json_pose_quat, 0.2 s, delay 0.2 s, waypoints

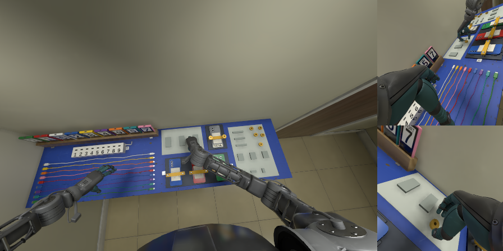R 388 -46 32, 0 0 -100, 99 11 0, 38, tips 15 20 125, 24 73 126, 6 73 125, -10 40 66. L 252 414 155, 0 0 -100, -82 57 0, 96, tips 15 12 123, 21 -106 124, 4 -106 125, -13 -107 122. Base. Head -9 69. Camera 215 -8 863, 36 -5 -93, -15 -99 0
{"right": {"position": [0.388, -0.046, 0.032], "rotation": [0.003, -0.668, -0.744, 0.001], "gripper": 0.038, "thumb": [0.015, 0.020, 0.125], "index": [0.024, 0.073, 0.126], "middle": [0.006, 0.073, 0.125], "ring": [-0.010, 0.040, 0.066]}, "left": {"position": [0.252, 0.414, 0.155], "rotation": [0.003, 0.465, -0.885, 0.001], "gripper": 0.096, "thumb": [0.015, 0.012, 0.123], "index": [0.021, -0.106, 0.124], "middle": [0.004, -0.106, 0.125], "ring": [-0.013, -0.107, 0.122]}, "base": [0.000, 0.000, 0.000], "head": [-0.151, 1.199]}

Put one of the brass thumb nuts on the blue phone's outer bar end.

{"right": {"position": [0.390, -0.046, 0.022], "rotation": [0.005, -0.638, -0.770, -0.003], "index": [0.024, 0.074, 0.125]}, "left": {"position": [0.252, 0.414, 0.156]}, "head": [-0.153, 1.199]}
